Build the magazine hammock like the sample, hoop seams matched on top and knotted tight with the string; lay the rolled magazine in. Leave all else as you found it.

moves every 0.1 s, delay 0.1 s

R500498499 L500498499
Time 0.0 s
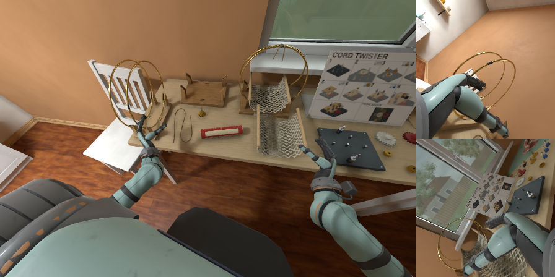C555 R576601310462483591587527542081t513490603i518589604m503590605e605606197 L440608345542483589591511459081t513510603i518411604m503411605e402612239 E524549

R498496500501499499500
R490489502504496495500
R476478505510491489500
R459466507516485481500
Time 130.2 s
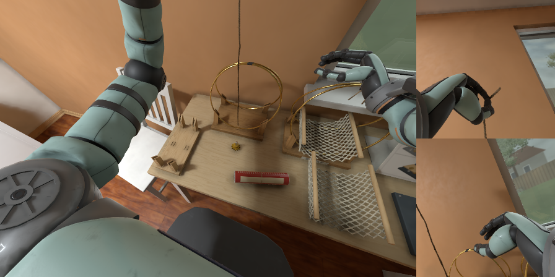C556 R563549329424523560554472579020t513523605i518555605m503556606e622519229 L515473358583527549510580441000t515467591i516457592m505462553e458550330 E524549

L472488522499497499500
L471488526500496499500
L472488529500496499500
L476488532499496499500
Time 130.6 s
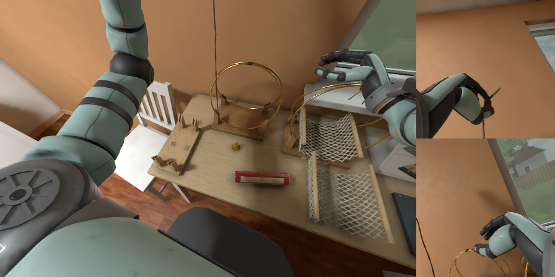C556 R563549329424523560554472579020t513523605i518555605m503556606e622519229 L503469368581526552513579440000t515467591i516457592m505462553e451547331 E524549

L480488533499495499500
L485489533500495498500
L491490532500495497500
L498491530499495497500
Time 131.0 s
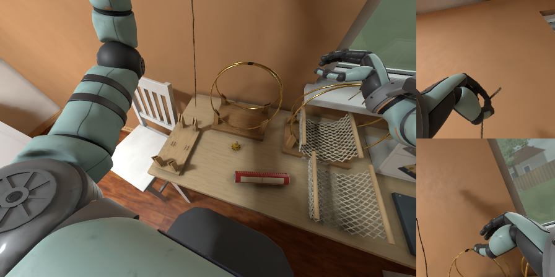C556 R563549329424523560554472579020t513523605i518555605m503556606e622519229 L494464384578526557518578440000t515467591i516457592m505462553e448542331 E524549

L505492528499495497500
L511493526500495496500
L516494524500496496500
L521495520501497496500
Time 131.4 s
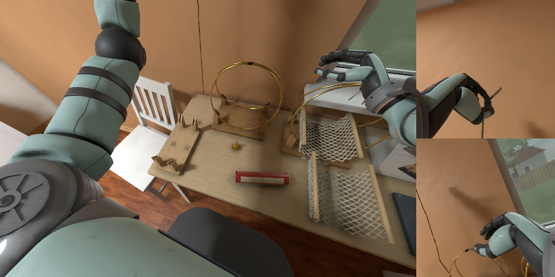C556 R563549329424523560554472579020t513523605i518555605m503556606e622519229 L496461397575523561526576440000t515467591i516457592m505462553e452536330 E524549

L526496516501498497500
L529496511501498497500
L531497507502499496500
L533498502502500496500
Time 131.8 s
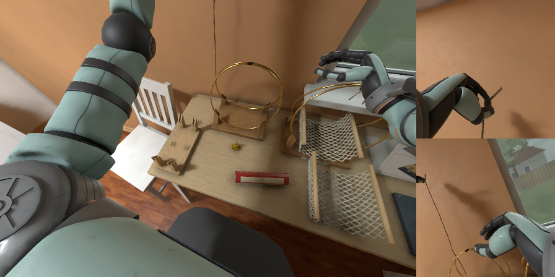C556 R563549329424523560554472579020t513523605i518555605m503556606e622519229 L506460406574519564531575441000t515467591i516457592m505462553e460531328 E524549

L533499497502501497500
L531499492502502498500
L528501489501503498500
L524502485501503499500
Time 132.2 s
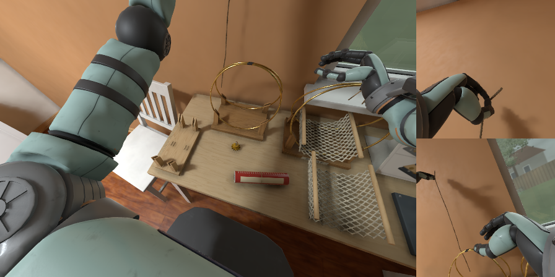C556 R563549329424523560554472579020t513523605i518555605m503556606e622519229 L521460405576514563533575443000t515467591i516457592m505462553e469529326 E524549

L521503483501503499500
L517504482501504500500
L513505481501504501500
L510506480501504501500
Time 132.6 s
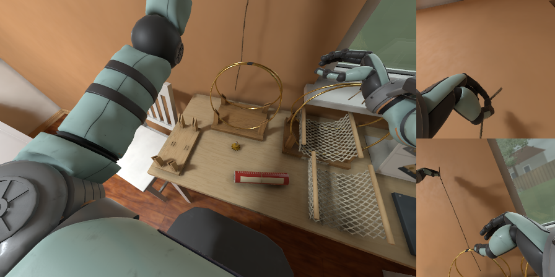C556 R563549329424523560554472579020t513523605i518555605m503556606e622519229 L530461400579512560532575443000t515467591i516457592m505462553e474532325 E524549

L507507480500504501500
L504507480499504501500
R497498501 L502508480499503501500
R492498511500500503500 L499508481499503501500e497514502
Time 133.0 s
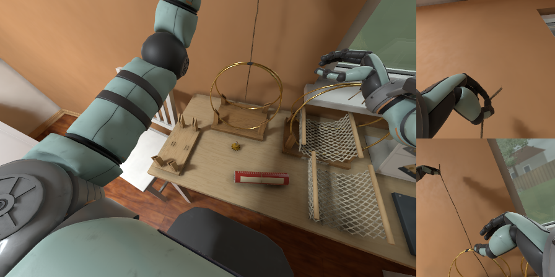C556 R563549329424523560554472579020t513523605i518555605m503556606e622519229 L535465390582514555527576441000t515467591i516457592m505462553e475539325 E524549

R487498522499500505500 L497508483498503501500e495513502
R484499529499500506500 L495509486498502502500
R483500532499501507500 L494508488498502502500
R482499532499501507500 L494506488498501501500
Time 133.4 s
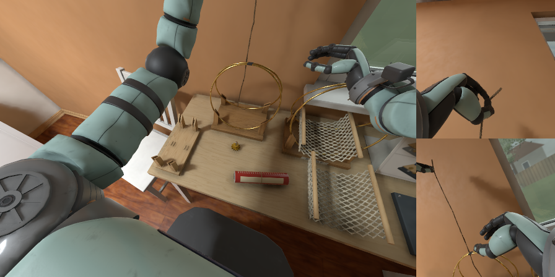C556 R558549338422519560555476580020t513523605i518555605m503556606e618520238 L535470383584517552523575438000t515467591i516457592m505462553e474546326 E524549

R482498532500501507500 L494506489498501501500
R482498531500501507500 L495505490498501501500
R483498531499501508500 L496504491498501501500
R483498532499501508500 L496503493
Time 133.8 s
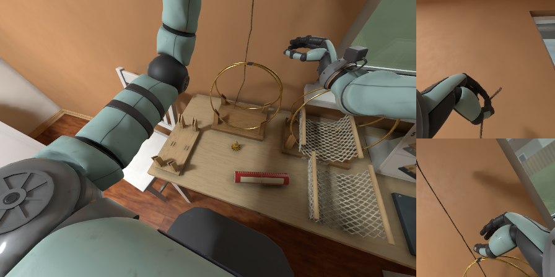C556 R551549352421511560558483580020t513523605i518555605m503556606e611524252 L532473379584519550521574436000t515467591i516457592m505462553e474549326 E524549

R483499532499501507500 L496502494499501501500
R485499528500501506500 L497501495
R488498521500501505500 L498500496499500500500
R494498511
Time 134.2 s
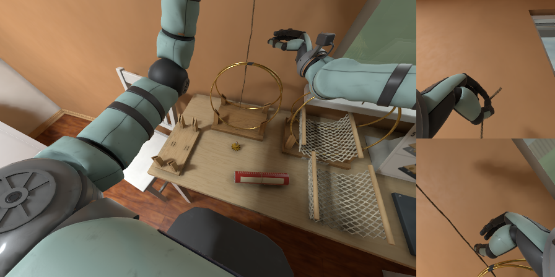C556 R544549366420503560560490579020t513523605i518555605m503556606e603530263 L531475376585521549520573434000t515467591i516457592m505462553e473551326 E524549

R498498502
hold
hold
hold
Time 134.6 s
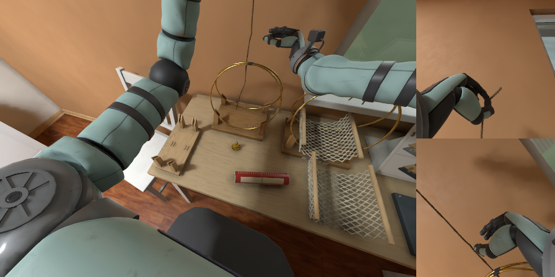C556 R542549369421501561561492579020t513523605i518555605m503556606e600531266 L531475376585522549520572434000t515467591i516457592m505462553e474551326 E524549

hold
R500499499
hold
hold
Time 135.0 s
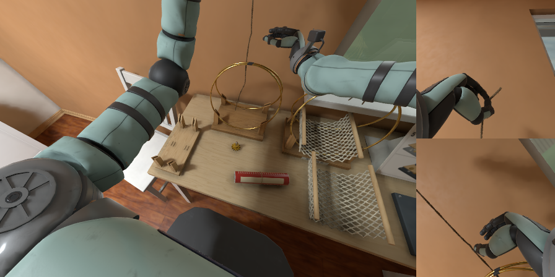C556 R542549369421501561561492579020t513523605i518555605m503556606e600531266 L531475376585522549520572434000t515467591i516457592m505462553e474551326 E524549

hold
hold
hold
hold
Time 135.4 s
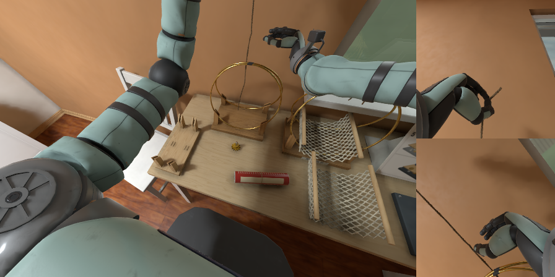C556 R542549369421501561561492579020t513523605i518555605m503556606e600531266 L531475376585522549520572434000t515467591i516457592m505462553e474551326 E524549

hold
hold
hold
hold
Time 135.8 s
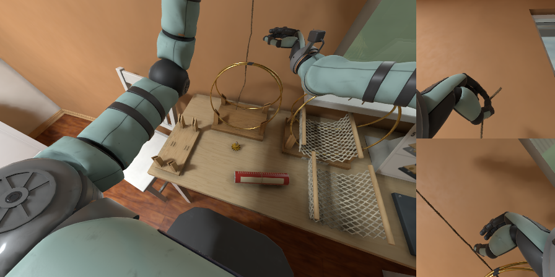C556 R542549369421501561561492579020t513523605i518555605m503556606e600531266 L531475376585522549520572434000t515467591i516457592m505462553e474551326 E524549

hold
hold
R499498500
R492499508
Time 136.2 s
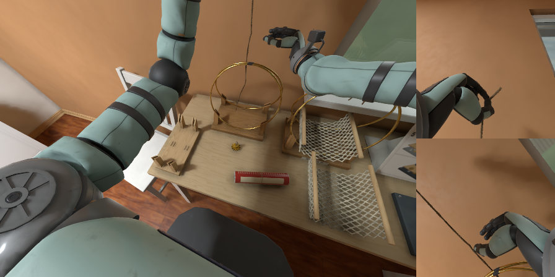C556 R542549369421501561561492579020t513523605i518555605m503556606e600531266 L531475376585522549520572434000t515467591i516457592m505462553e474551326 E524549

R484500517
R480500519
R480499518
R482499514e477503514 L499498498
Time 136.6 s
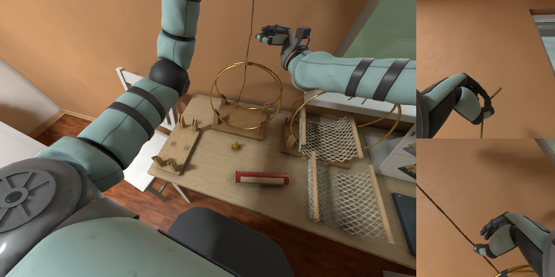C556 R537549376421501561561492579020t513523605i518555605m503556606e594533271 L531475376585522549520572434000t515467591i516457592m505462553e474551326 E524549

R485498510
R491498504
R497498500
hold
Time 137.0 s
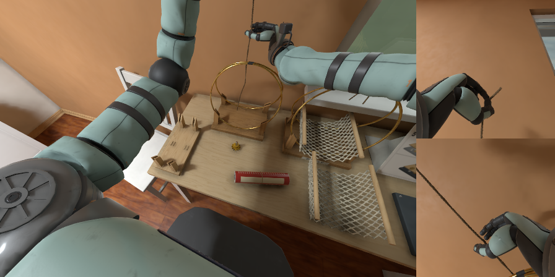C556 R531549381421501561560492579020t513523605i518555605m503556606e587533275 L531475376585522549520572434000t515467591i516457592m505462553e474551326 E524549

Rt500503500i500497500m500496500
Rt500505500i500495500m500494500
Rt500505500i500495500
Rt500505500i500494500m500494500
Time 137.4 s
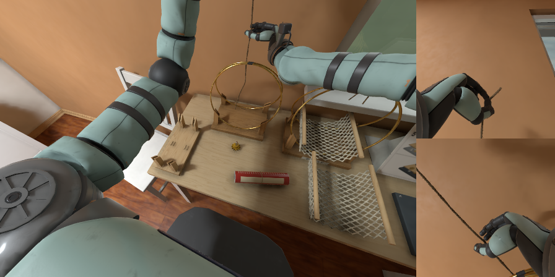C556 R531549381421501561561492579018t513524605i518554605m503554606e586533275 L531475376585522549520572434000t515467591i516457592m505462553e474551326 E524549

Rt500505500i500494500m500494500
Rt500505500i500494500m500494500
Rt500505500i500494500m500494500
Rt500505500i500495500
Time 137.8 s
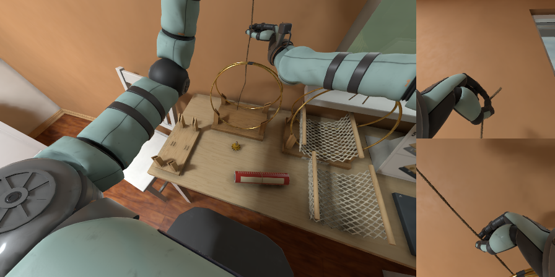C556 R531549381421501561561492579003t513531605i518547606m503546606e586533275 L531475376585522549520572434000t515467591i516457592m505462553e474551326 E524549

Rt499505499m500497499
Rt500505498i500495498m500497498
Rt500508497i499493497m501496498
Rt501508497i499493497
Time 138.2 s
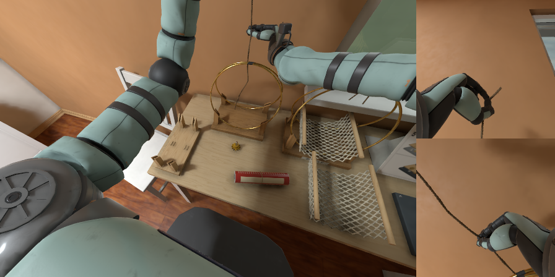C556 R531549381421501561561492579000t513535604i518543606m503541605e586533275 L531475376585522549520572434000t515467591i516457592m505462553e474551326 E524549

hold
Rm500498499
hold
hold
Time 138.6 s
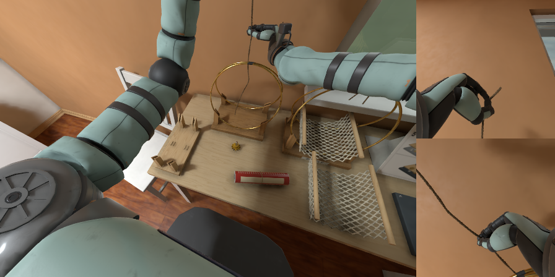C556 R531549381421501561561492579000t513536604i518541605m504540605e586533275 L531475376585522549520572434000t515467591i516457592m505462553e474551326 E524549

hold
hold
hold
hold
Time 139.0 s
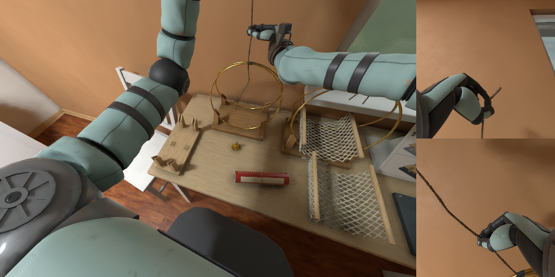C556 R531549381421501561561492579000t513536604i518541605m504540605e586533275 L531475376585522549520572434000t515467591i516457592m505462553e474551326 E524549

hold
hold
R499499496500497497500 L493509494502502502500
R498499494499493493500 L486520489503505503500
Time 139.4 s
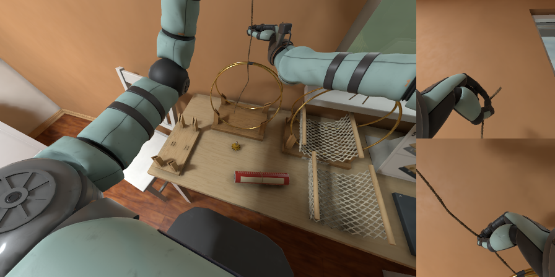C556 R531549381421501561561492579000t513536604i518541605m504540605e586533275 L531475376585522549520572434000t515467591i516457592m505462553e474551326 E524549

R496499492499490490500 L481527487504506504500
R494499491499489487500 L479530485505507505500
R494500490499488486500 L478532484505508506500
R494499489499487486500 L478532484504508506500
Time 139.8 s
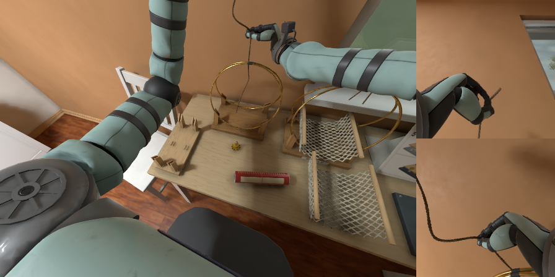C556 R529550378415514550548485586000t513536604i518541605m504540605e589532273 L524486371587524544511577437000t515467591i516457592m505462553e465563327 E524549

R494500489501487486500 L478533484504508506500
R495501490503488486500 L478533484505508505500
R496502490504488487500 L478533484505508505500
R495502490506488487500 L478532484505508506500
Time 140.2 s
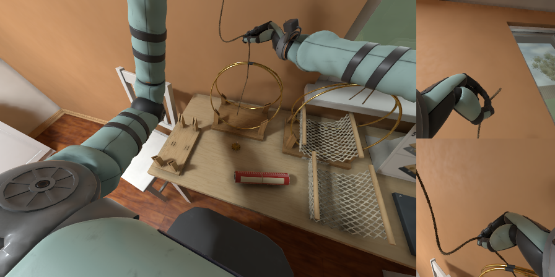C556 R526551374412533534527476593000t513536604i518541605m504540605e593537272 L514501365589528536498582442000t515467591i516457592m505462553e450577325 E524549

R496502490508489488500 L479533485504508506500
R496503490508489488500 L480534487503507505500
R496503490508489488500 L484534490501506505500
R496503490509489488500 L487533495499504504500
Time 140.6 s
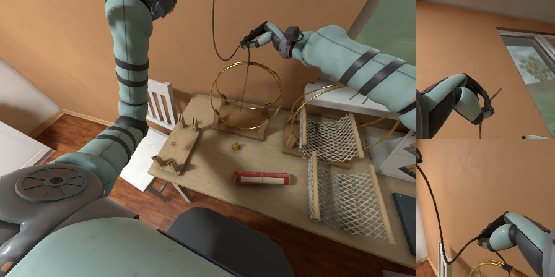C556 R525554371414545524508465593000t513536604i518541605m504540604e593549273 L506515359590532529487584448000t515467591i516457592m505462553e434588318 E524549

R497503490509489488500 L491534500497502504500e486519481
R497503490508488488500 L494534502496501503500e491518482
R497503489508488488500 L495534503496501503500e492517483
R497503489508489488500 L495534504496501503500e493515484
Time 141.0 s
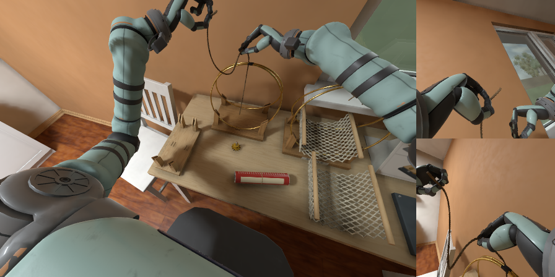C556 R524557367422560516482453586000t513536604i518541605m504540604e591554274 L500533359589538524479582446000t515467591i516457592m505462553e426597310 E524549

R498502490509489488500 L495533504495500503500e493514484
R498503490509489488500 L495533504495500503500e494512484
R498503489508489488500 L495533504495500503500e494512485
R498503489508489488500 L495533504495500503500e495511485
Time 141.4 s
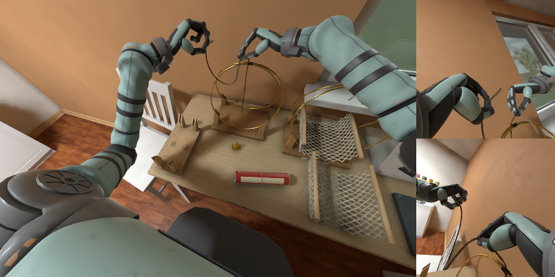C556 R523559363432572512459448575000t513536604i518541605m504540604e589555274 L498548361588543520476577441000t515467591i516457592m505462553e423603302 E524549

R498503489508489488500 L495533504495500503500
R498502489509489488500 L495532504496500503500
R498503488509489488500 L496528503496500503500
R498503488508489488500 L497522503497500502500
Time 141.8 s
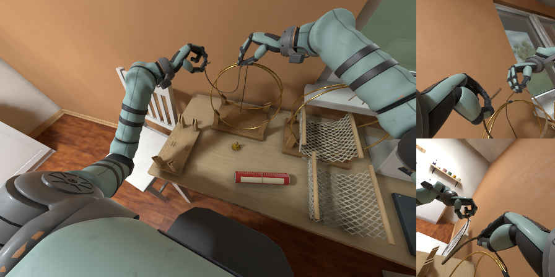C556 R522562359444582512438449559000t513536604i518541605m504540604e588554275 L495564363586548517473571436000t515467591i516457592m505462553e420608296 E524549

R499503489508490488500 L498512501498500501500
R500503490507490489500
R500502491506492491500
R500501493505494493500
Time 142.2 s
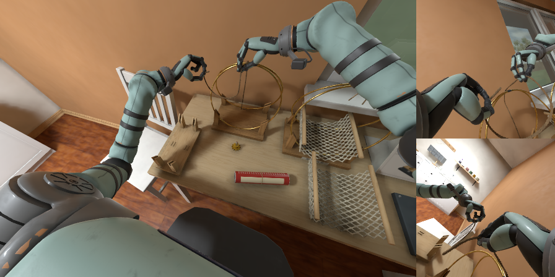C556 R522564355457589514421456542000t513536604i518541605m504540604e588552276 L494571365585550515472569433000t515467591i516457592m505462553e419609293 E524549

L501498498
hold
hold
hold
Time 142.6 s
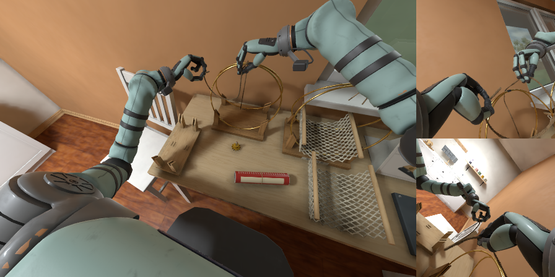C556 R522565353462591516416459536000t513536604i518541605m504540604e587552276 L494571364585550515471569433000t515467591i516457592m505462553e419609293 E524549

hold
R501498497 L501498499
L502498499
hold
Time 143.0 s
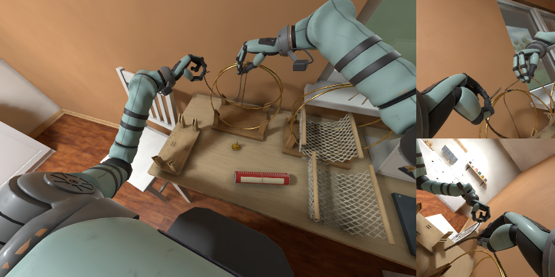C556 R522565353462591516416459536000t513536604i518541605m504540604e588552276 L494571364585550515471569433000t515467591i516457592m505462553e419609293 E524549

L501498498
hold
hold
hold
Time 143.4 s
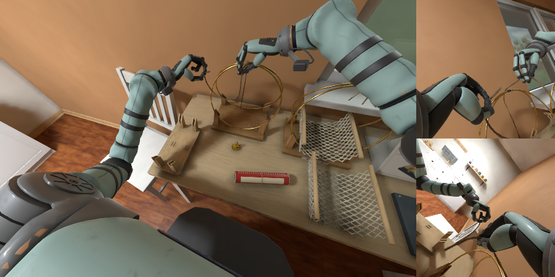C556 R522565353462591516416459536000t513536604i518541605m504540604e588552276 L495571364585550515471569433000t515467591i516457592m505462553e419609293 E524549

L508509502500501500500
L515521506499502501500e516507500
R501499498 L521530510499503501500
L526535512499504501500
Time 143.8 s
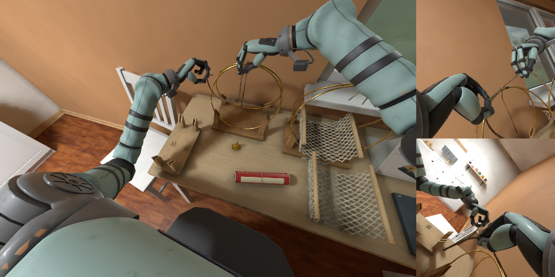C556 R522565353462591516416459536000t513536604i518541605m504540604e588552276 L498575366585551514470568433000t515467591i516457592m505462553e423610293 E524549

L528536511498504501500
L528533509499504502500
L529524504501503502500
L530514499502502503500
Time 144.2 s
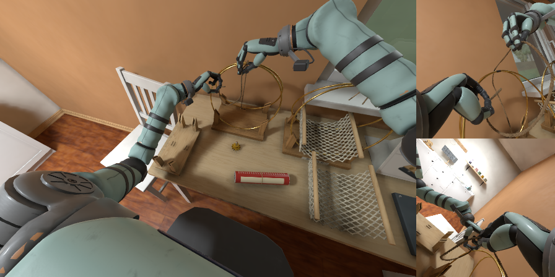C556 R522565353462591516416459536000t513536604i518541605m504540604e588552275 L510592371585552507465566434000t515467591i516457592m505462553e432612294 E524549

L531507496503502503500e523500504
L532502494503502503500e524500503
L532501494504502503500
R501499498500499499500 L531502495505502503500
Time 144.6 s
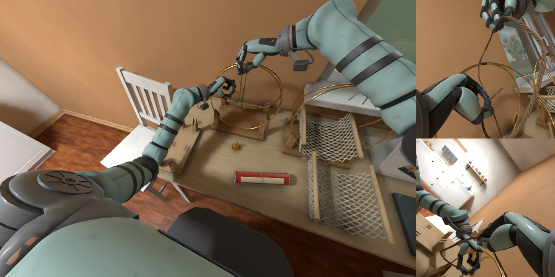C556 R522565353462591516416459536000t513536604i518541605m504540604e588552275 L523597370583555506460567438000t515467591i516457592m505462553e442613295 E524549

R503502498499498497500 L527501499508503502500
R505505497498498495500 L524501502511504500500
R506507496498497494500 L524501504513505499500
R507507496498497493500 L524501505514506499500
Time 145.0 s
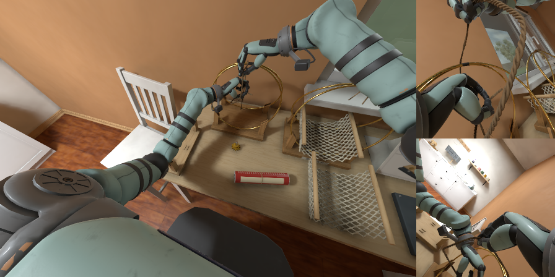C556 R523566353466593514414463535000t513536604i518541605m504540604e587551276 L536598370582556509455573448000t515467591i516457592m505462553e450611298 E524549

R508507497498497492500e495491503 L524501505515507500500
R508507497498496492500 L524501505516507500500e522484514
R507507496497496493500 L524501506515506499500e523482514
R506508496497497493500 L522501506514505499500
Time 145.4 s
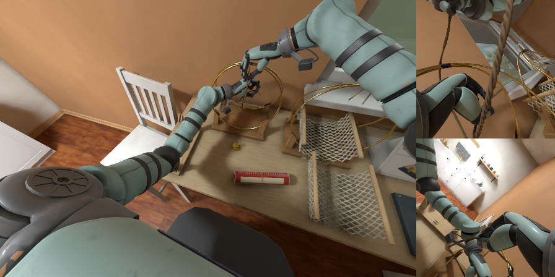C556 R527570352476597509408474531000t513536604i518541605m504540604e586548277 L547599373584553512452583470000t515467591i516457592m505462553e460606302 E524549

R506507496498497493500 L518501504512504500500
R506505496499497494500 L513500502509503500500
R503502497499498497500 L507498500505502500500
hold
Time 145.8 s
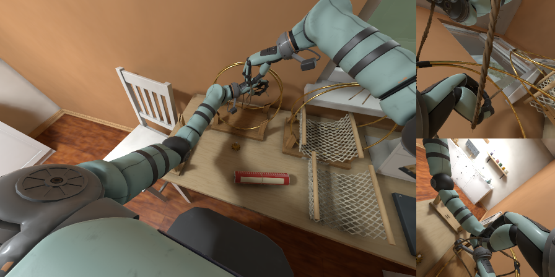C556 R530574350485599505405484527000t513536604i518541605m504540604e584547277 L555600375586549515452587489000t515467591i516457592m505462553e469599306 E524549

hold
hold
hold
hold
L499499498
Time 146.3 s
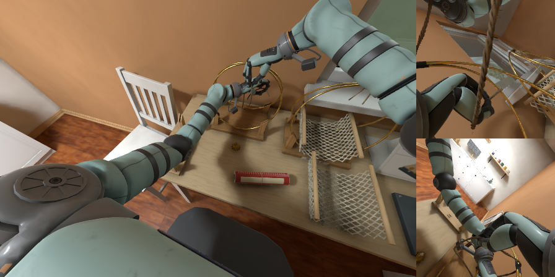C556 R530574350486599504405485527000t513536604i518541605m504540604e584546277 L555600376586549515452587490000t515467591i516457592m505462553e470599306 E524549

hold
hold
hold
R501505500
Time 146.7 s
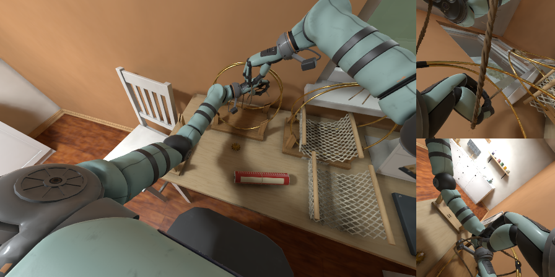C556 R530574350486599504405485527000t513536604i518541605m504540604e583546277 L555601375586549515452587490000t515467591i516457592m505462553e469599306 E524549

R502511501
R502513501
R502512501
R500507500t500498500i500503501m500507501
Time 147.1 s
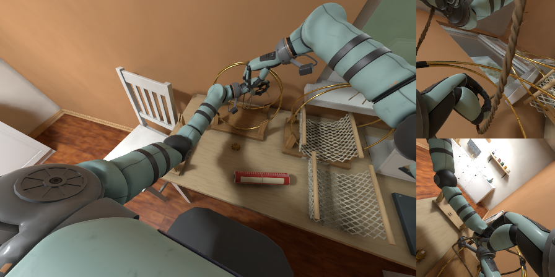C556 R530578351485599504405485527000t513536604i518541605m504540604e583549278 L555600376586549515452587490000t515467591i516457592m505462553e469599306 E524549

R498501499t500483501i501519502m499517502
R497498499t500474501i501527501m500530501
R497498499t500474500i500527499
R496498499
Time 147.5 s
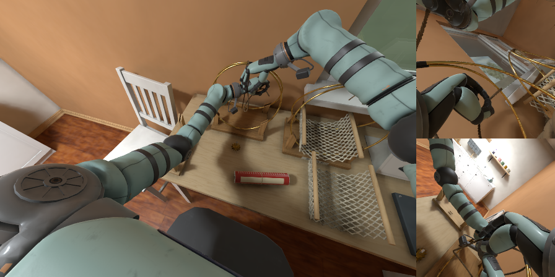C556 R530581352485599504405485527008t513529605i518550607m503549606e582550278 L555600375586549515452587490000t515467591i516457592m505462553e469599306 E524549

R496497499m500508499
R496497499t500496500
R496498499
R496498500
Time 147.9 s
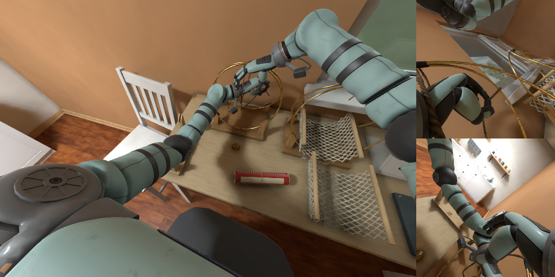C556 R529580352486599504405485527052t513507604i518572605m503571605e581550278 L555600375586549515452587490000t515467591i516457592m505462553e469599306 E524549

R496498499
hold
hold
hold
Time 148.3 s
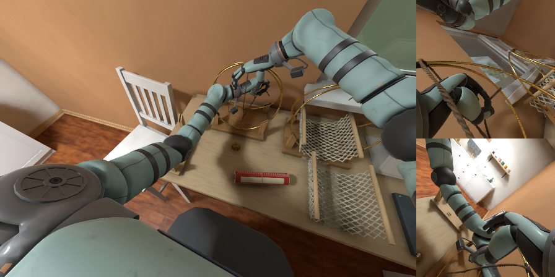C556 R527580353486599504405485527054t513506605i518572605m503572605e580549279 L555600375586549515452587490000t515467591i516457592m505462553e469599306 E524549

R500498499
hold
hold
hold
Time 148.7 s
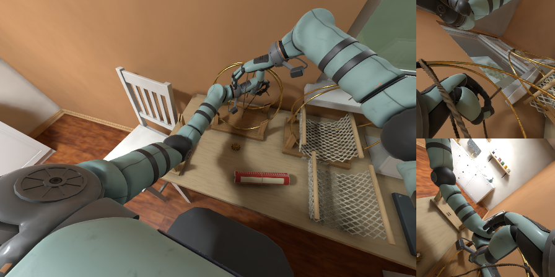C556 R527580353485599504405485527054t513506605i518572605m503572605e579549279 L555600375586549515452587490000t515467591i516457592m505462553e469599306 E524549

hold
hold
hold
hold
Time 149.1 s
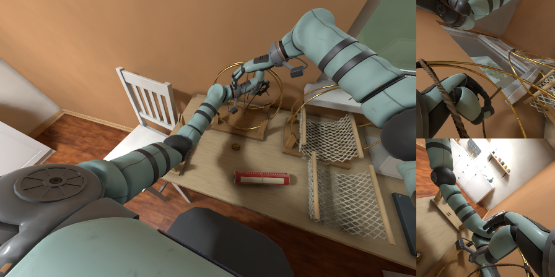C556 R527580353485599504405485527054t513506605i518572605m503572605e579549279 L555600375586549515452587490000t515467591i516457592m505462553e469599306 E524549

hold
hold
hold
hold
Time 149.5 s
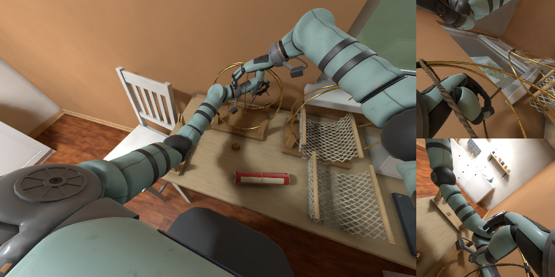C556 R527580353486599504405485527054t513506605i518572605m503572605e579549279 L555600375586549515452587490000t515467591i516457592m505462553e469599306 E524549

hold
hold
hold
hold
